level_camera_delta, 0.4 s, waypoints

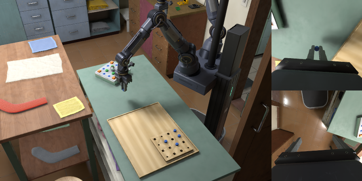R 186 849 1891, 0 100 0, -67 0 -74, 110. L -82 1065 1312, 1 100 0, 71 0 -70, 15. Base. Camera 1157, 0 64 77, 100 1 0

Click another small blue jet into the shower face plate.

R500500500 L416500626500487500485 B500500500
